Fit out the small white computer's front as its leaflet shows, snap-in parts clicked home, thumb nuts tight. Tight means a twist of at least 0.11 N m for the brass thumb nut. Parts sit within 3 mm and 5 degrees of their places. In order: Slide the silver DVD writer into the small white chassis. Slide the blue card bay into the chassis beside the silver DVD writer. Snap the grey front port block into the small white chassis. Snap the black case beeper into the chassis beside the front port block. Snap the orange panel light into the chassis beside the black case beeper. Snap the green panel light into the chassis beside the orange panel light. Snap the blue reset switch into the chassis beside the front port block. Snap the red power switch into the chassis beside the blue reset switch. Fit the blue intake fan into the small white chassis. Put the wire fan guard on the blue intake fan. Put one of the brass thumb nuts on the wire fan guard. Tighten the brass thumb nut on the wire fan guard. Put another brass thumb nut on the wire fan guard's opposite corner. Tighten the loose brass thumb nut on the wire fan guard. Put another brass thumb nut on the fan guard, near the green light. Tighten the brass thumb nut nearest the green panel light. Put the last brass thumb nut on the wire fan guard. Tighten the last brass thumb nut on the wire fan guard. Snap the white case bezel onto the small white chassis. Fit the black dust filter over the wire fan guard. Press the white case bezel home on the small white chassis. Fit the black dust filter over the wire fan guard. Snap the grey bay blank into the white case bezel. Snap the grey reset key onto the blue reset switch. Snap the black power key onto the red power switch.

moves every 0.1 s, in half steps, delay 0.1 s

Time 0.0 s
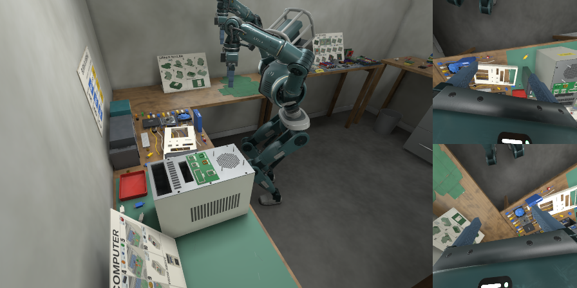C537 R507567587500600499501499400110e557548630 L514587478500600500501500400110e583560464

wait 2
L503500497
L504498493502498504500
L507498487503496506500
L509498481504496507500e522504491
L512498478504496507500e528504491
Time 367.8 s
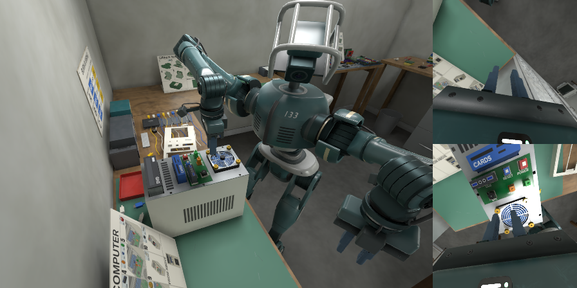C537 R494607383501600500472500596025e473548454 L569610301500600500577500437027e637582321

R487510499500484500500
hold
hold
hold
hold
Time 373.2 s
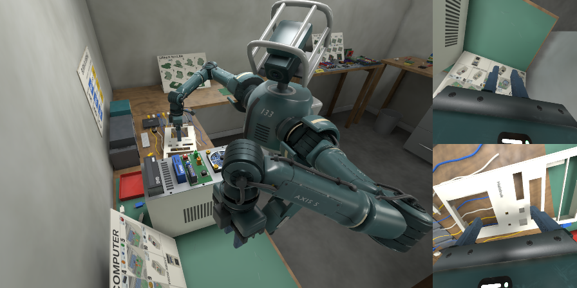C537 R450667489500600500516500401103e491598550 L509610309500600500549500413027e579582303

hold
R501524484
R502546472
R503556476
R502546489
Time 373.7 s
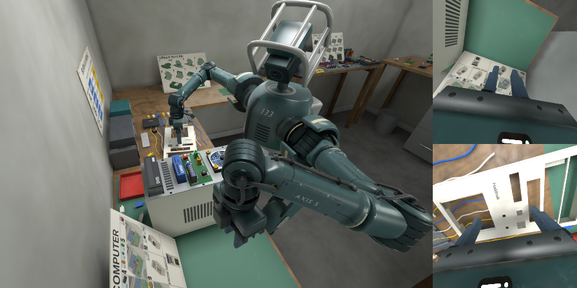C537 R450671486499600500516500401103e488598548 L509610309500600500549500413027e579582303

R501528499
Re498492496
hold
R499498499500500500481
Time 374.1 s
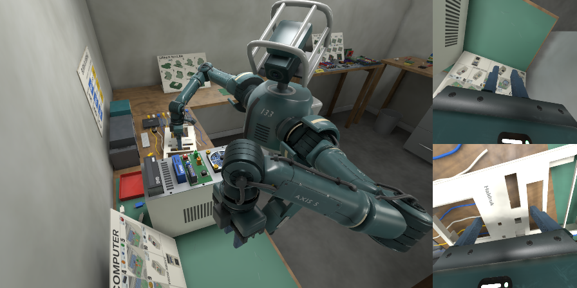C537 R450678485500600500516500401103e486598546 L509610309500600500549500413027e579582303

hold
hold
hold
hold
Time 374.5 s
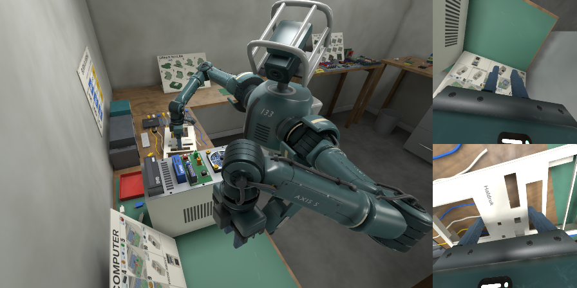C537 R450678485500600500516500401093e485597546 L509610309500600500549500413027e579582303

hold
R501474499500502500500
R504448493500504500500
R506422479500512500500
R510410466500522500500
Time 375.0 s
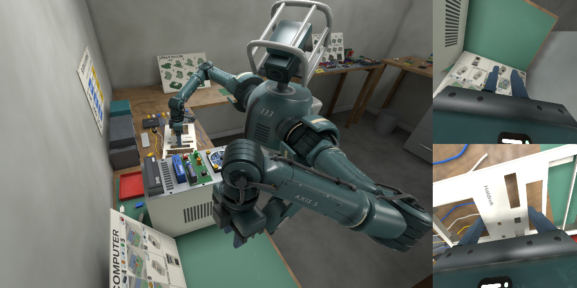C537 R450671484500600500513500401093e486597546 L509610309500600500549500413027e579582303

R513402457500528500500
R514400456500528500500
R514398456499528499500
R513398454499528499500
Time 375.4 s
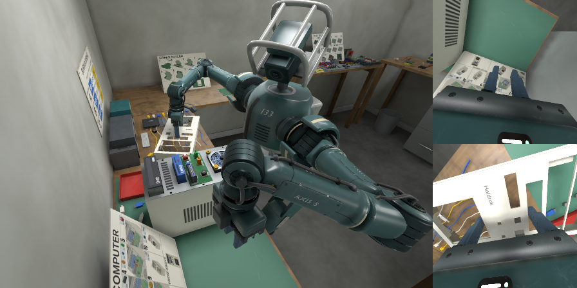C537 R453651475500600500493500400093e484592544 L509610309500600500549500413027e579582303

R514398453500528500500e475452465
R515398451500528500500e478444463
R518400448500530500500
R518406443500532500500
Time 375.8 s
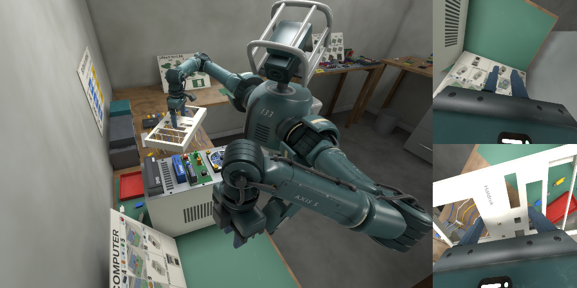C537 R456629465500600499473499404093e479583537 L509610309500600500549500413027e579582303

R520414434500532500500
R523422426499532501500
R527432416499534501500e482434426
R529444407500534500500e486434418
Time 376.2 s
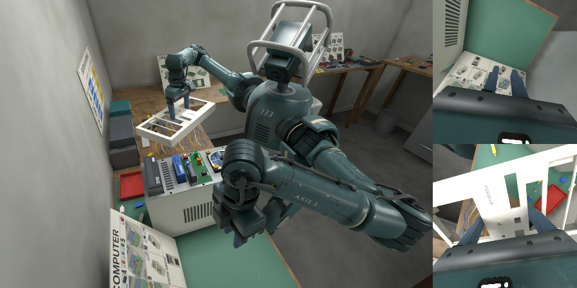C537 R461612451500600500450499413093e474571526 L509610309500600500549500413027e579582303

R532456401500532500500e488440410
R532468398500532500500e491452407
R532480396497530500500e494458404
R533490394497530500500e499464401
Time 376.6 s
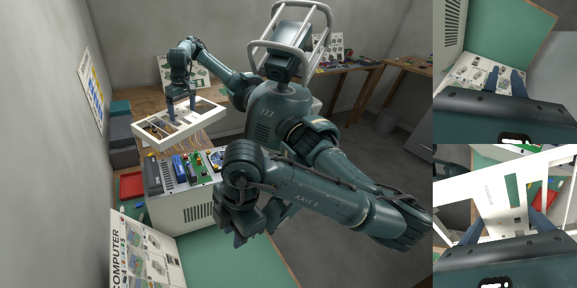C537 R467604431500600500431500428093e471559507 L509610309501600500549500413027e579582303

R535496393499528501500e505470398
R535500393500528500500e511476395
R533500394499528501500e515480396
R533500394499530501500e522486397
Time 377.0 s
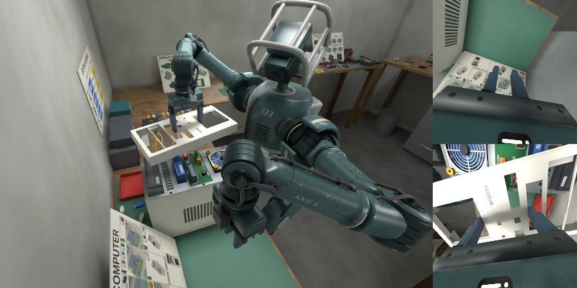C537 R474603408500600500417500444093e472552485 L509610309501600500549500413027e579582303

R533500394497528500500e528492397
R531500400497526500500e531498403
R521508424499520501500e524502427
R513514451499512501500e514506453
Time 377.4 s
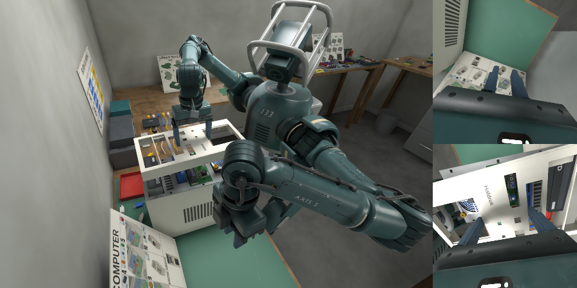C537 R481603387500600500408500462093e478550464 L509610309500600500549500413027e579582303

R504512479499506499500e505504480
Re500502494
R499498501500500500500
hold
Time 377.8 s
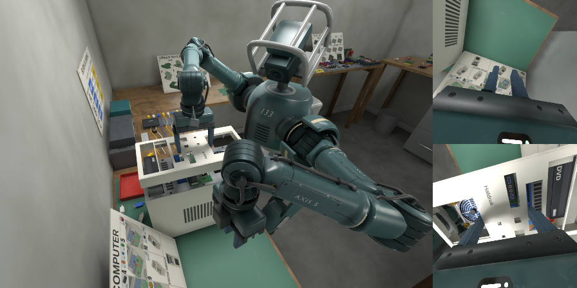C537 R482605383500600499406500466093e479551458 L509610309500600500549500413027e579582303

R500500500
R500512500
R500524503
R500530503
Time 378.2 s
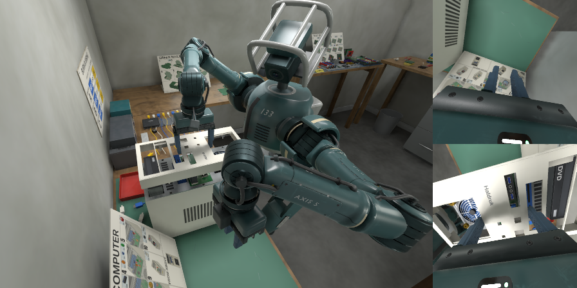C537 R482607383500600500406500465093e479551457 L509610309500600500549500413027e579582303

R499530501
R500530500
R500530500
R500530500
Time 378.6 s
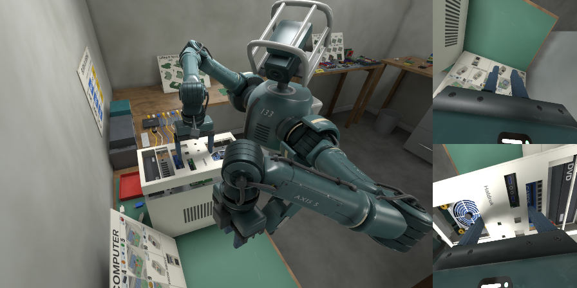C537 R482614383500600500406500465093e477553457 L509610309500600500549500413027e579582303

R500528500
R500516500
hold
hold
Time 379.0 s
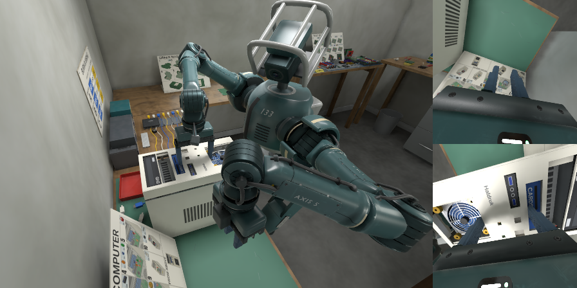C537 R482618383500600500406500465093e476555457 L509610309500600500549500413027e579582303

R500500500500500500510
hold
hold
hold
R500496500
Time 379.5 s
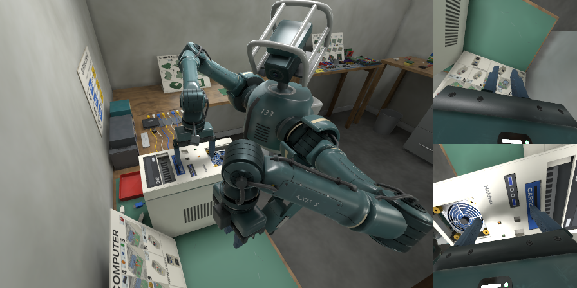C537 R482618383500600500406500466103e476555457 L509610309500600500549500413027e579582303

R501486499
R501484499500500500460
R501490499500500500460
R500498500500500500464
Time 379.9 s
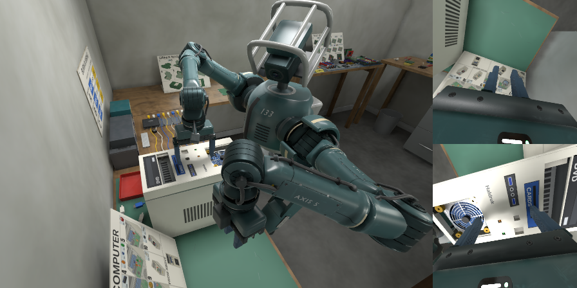C537 R482616383500600500406500465098e477555457 L509610309500600500549500413027e579582303

hold
hold
hold
hold
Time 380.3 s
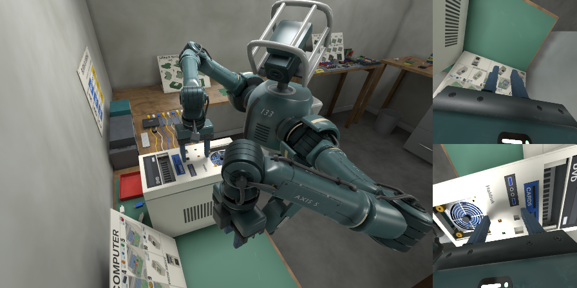C537 R482616383500600500406499465062e477555457 L509610309500600500549500413027e579582303

hold
R500504500
R500512500
R500520500
R500522500
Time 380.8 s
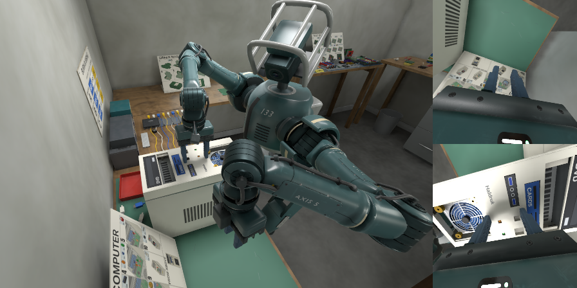C537 R482617383500600500406500465062e476555457 L509610309500600500549500413027e579582303

R500522500
R500532500
R500534500
R499534499
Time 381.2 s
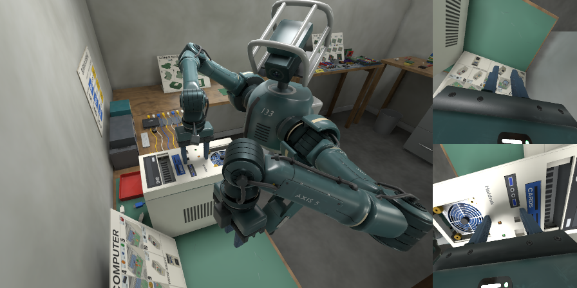C537 R482618383500600499406500466062e476556457 L510610310500600500549500413027e579582303

R499526499
R499512499
R499500499
R499492499
R499488499
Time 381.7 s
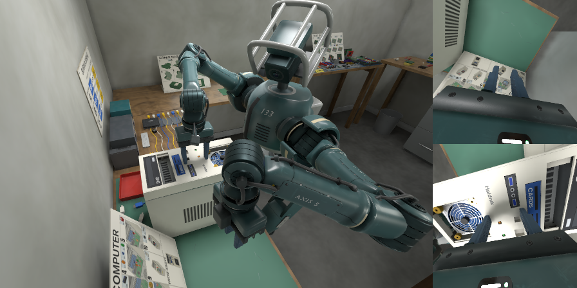C537 R482618383500600500406500466062e476556457 L509610309500600500549500413027e579582303

R500490500
hold
R500498500
hold
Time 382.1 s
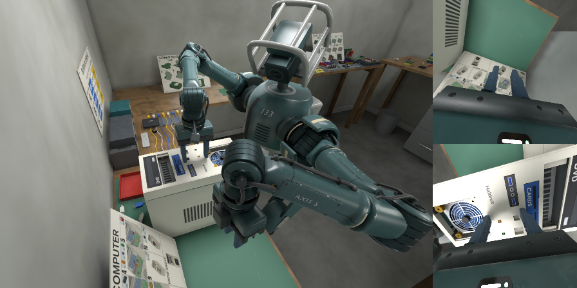C537 R482616383500600500406500465062e476555457 L509610309500600500549500413027e579582303

hold
R492486514500504500460e503488517
R483474533499510499500e499480540
R467480562496516499500
R455496584494522497500
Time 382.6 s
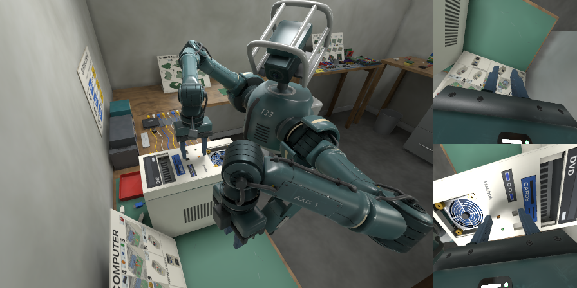C537 R480614386500600499405500468052e476553461 L509610309500600500549500413027e579582303

R448506597494524497500
R448510597494522500500
R448518597496524502500e491506606
R448526594494528503500e498510602
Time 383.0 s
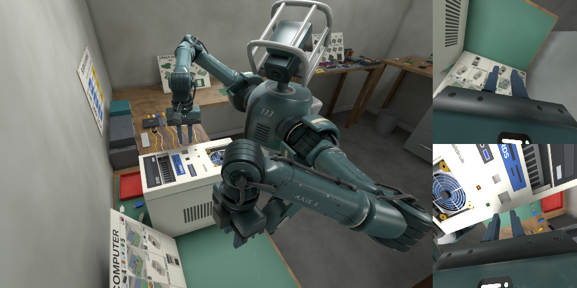C537 R470614404500600494401499484022e471553482 L509610309500600500549500413027e579582303

R448532594494528503500e502518600
R449536592494528503500e503526599
R449538592494526503500e507530595
R449538592493526504500e512534593
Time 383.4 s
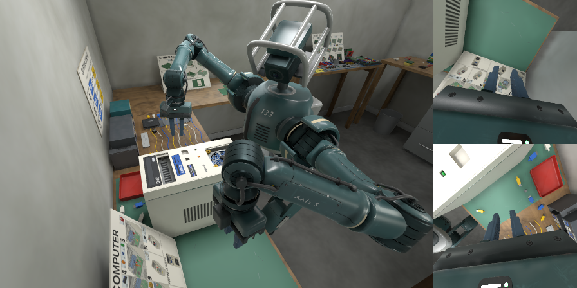C537 R460620424497599490400497504022e471557503 L509610309500600500549500413027e579582303

R448538591493526504500e517538590
R448538591494526503500
R448538591496524504500e520556581
R449538592496524504500e522566578
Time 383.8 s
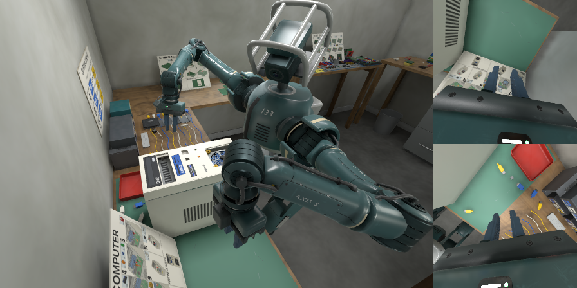C537 R449629443492599486403496522022e475565522 L509610309500600500549500413027e579582303

R451538591494526503500e525572573
R449538592494526503500e531570567
R447538592495526506500
R448540594495526506500
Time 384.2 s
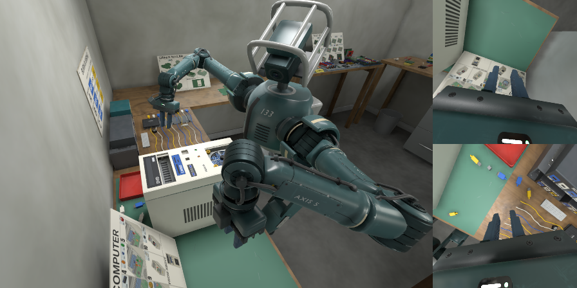C537 R439637462487598484408495540022e480579537 L509610309500600500549500413027e579582303

R449538592494526503500
R448538591494526503500
R448538591495526506500
R448538594495526506500
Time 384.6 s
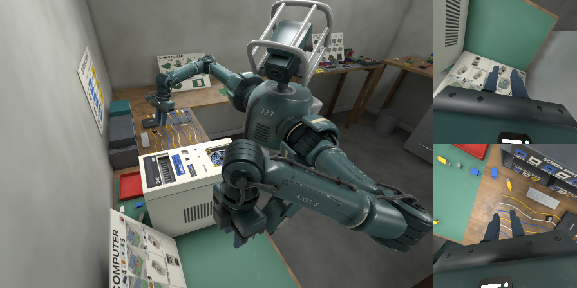C537 R428645482482597482418495557022e488589547 L509610309500600500549500413027e579582303

R448538594494526503500
R448538594494526503500
R449538592493524504500
R449536592495524506500
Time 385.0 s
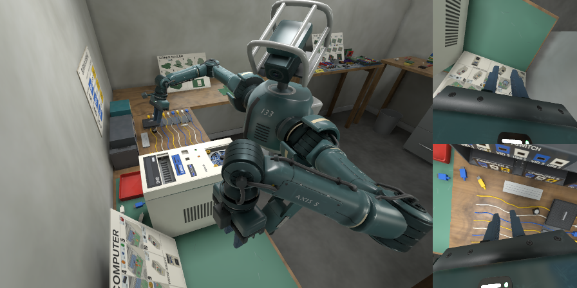C537 R417653501476595482430496571022e493595551 L509610309500600500549500413027e579582303

R448536591495526506500
R447538592494526503500
R448538594494526503500
R448536594495526506500
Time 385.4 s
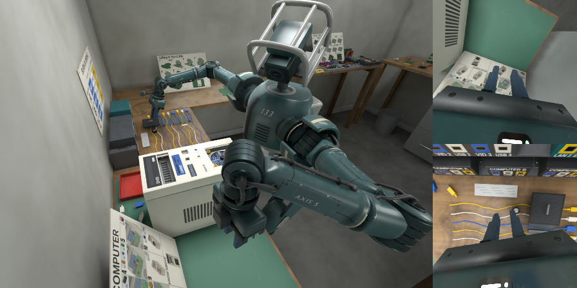C537 R407661521470594483444497583022e494597552 L509610309500600500549500413027e579582303

R449536592495526506500
R451534588496524504500
R459528571496520504500
R469520551497514503500
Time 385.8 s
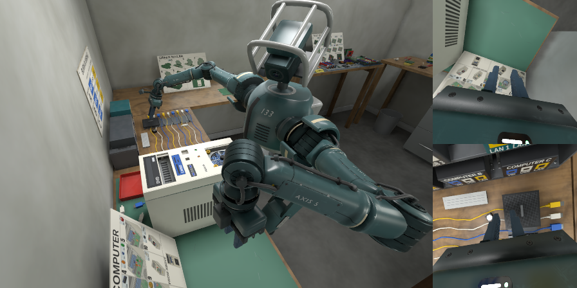C537 R397668540464592485460499592022e488598548 L509610309500600500549500413027e579582303

R484510526499508501500
hold
hold
hold
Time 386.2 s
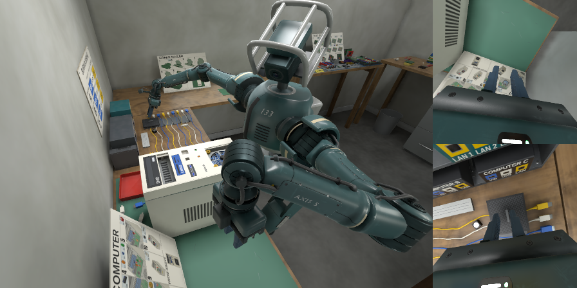C537 R393671547462591486466500594022e484599545 L509610309500600500549500413027e579582303

R500500500
hold
R500514503500502500500
R502540504
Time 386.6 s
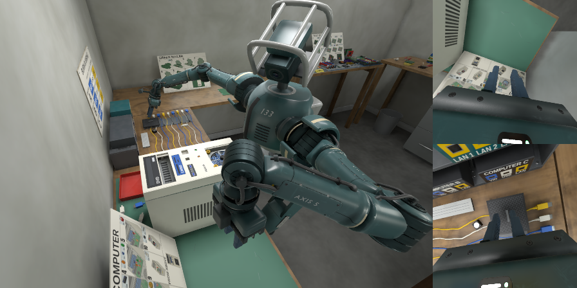C537 R393671547462591486466500594022e485599545 L509610309500600500549500413027e579582303

R502556504500502500500
R500552503
R499536501
hold
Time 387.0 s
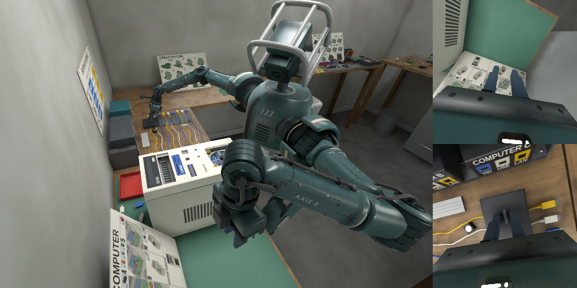C537 R393681548462591487468500595022e482602543 L509610309500600500549500413027e579582303

R500504500
hold
R501502501500502500478
hold
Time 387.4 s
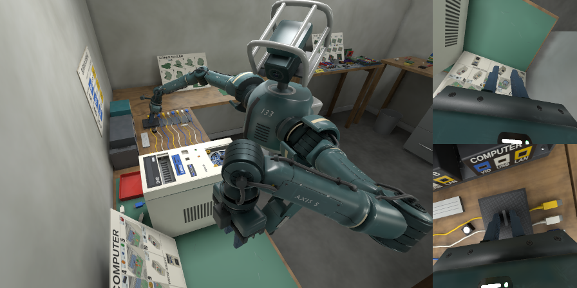C537 R393682548461591487468500595021e482603542 L509610309500600500549500413027e579582303

R501502501500500500500
hold
R500502500
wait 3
R505480491500498500500
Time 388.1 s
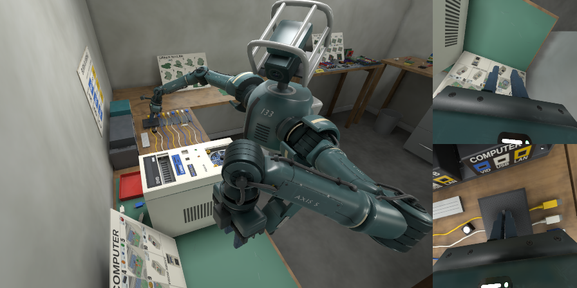C537 R393682548461591487468500595005e482603543 L509610309500600500549500413027e579582303

R513460480500494500500
R531448455500486500500
R547452432500480500500
R557454419500476500500
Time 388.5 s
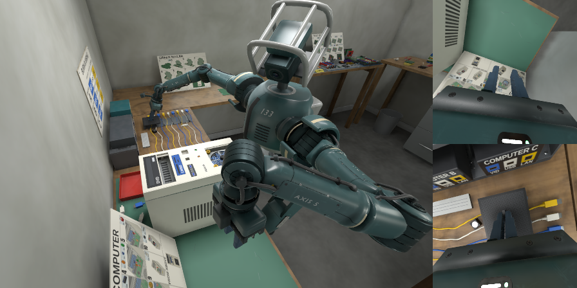C537 R396676543462591485464500593005e487600547 L509610309500600500549500413027e579582303

R559454413499476499500
R559454413499474499500
R561452414499474499500
R562454413499474499500
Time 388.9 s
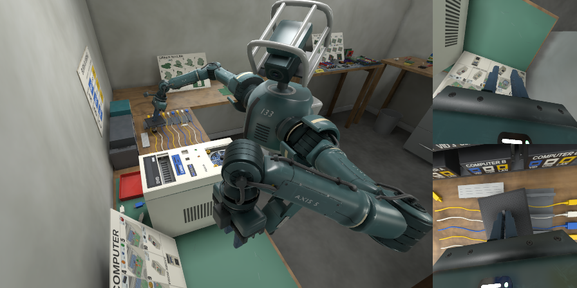C537 R408666526465591479448500586005e498600554 L509610309500600500549500413027e579582303

R562454413499474499500
R562454413499474499500
R561454414499474499500
R561454414500474500500
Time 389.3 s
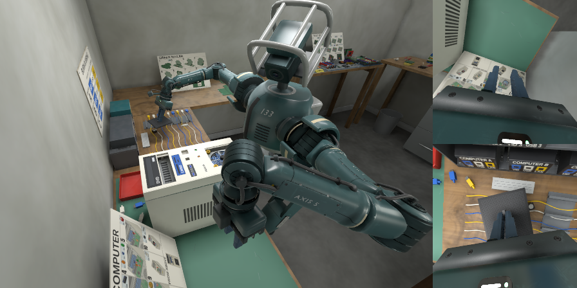C537 R420657508470591473434500575005e504601557 L509610309500600500549500413027e579582303

R562452413500474500500
R562452413499474499500
R562454413499474499500
R562454413499474499500
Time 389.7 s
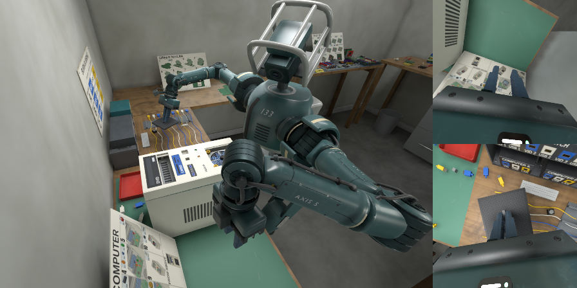C537 R433647491475591468421500562005e504601557 L509610309500600500549500413027e579582303

R561454414499474499500
R561454414500474500500
R562454416500474500500
R562454416500474500500e455464469
